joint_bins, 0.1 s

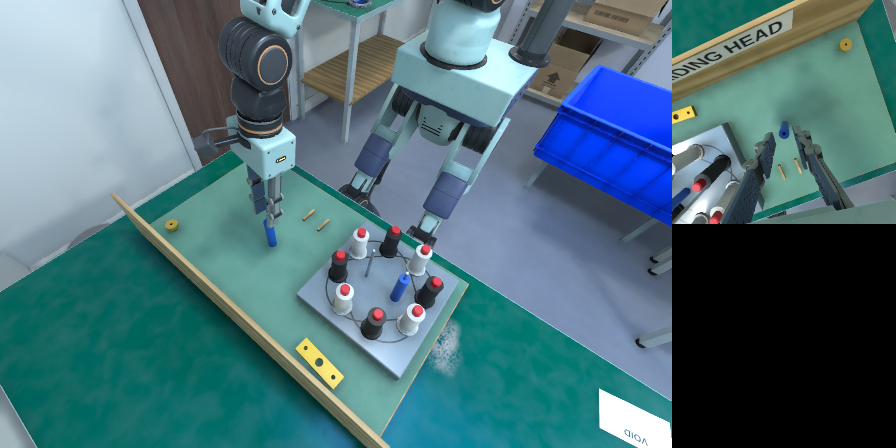R joints 12 41 3 104 -4 29 1, 541 -84 128, 10 -2 -100, -12 -99 0, 32. Torso joints 308. Base. Camera 760 233 589, -49 -34 -80, -63 77 6

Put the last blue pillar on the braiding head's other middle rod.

128 130 128 128 128 126 128 60 128 128 128 128
